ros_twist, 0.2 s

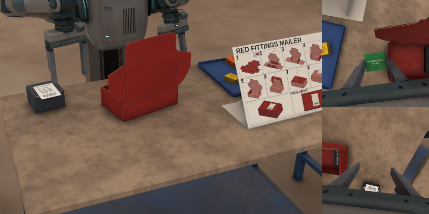R 705 -364 227, 0 0 -100, 24 -97 0, 100. L 557 104 138, 22 9 -97, 37 -93 -1, 62. Base. Camera 2156 -630 917, -81 33 -49, 38 93 1

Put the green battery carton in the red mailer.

right_twist: {linear: {x: 0.000, y: -0.002, z: -0.001}, angular: {x: 0.00, y: 0.00, z: 0.00}}
right_gripper: {position: 0.100}
left_twist: {linear: {x: 0.093, y: -0.260, z: 0.006}, angular: {x: 0.00, y: 0.01, z: -0.20}}
left_gripper: {position: 0.057}
cmd_vel: {linear: {x: 0.000, y: 0.000}, angular: {z: 0.00}}
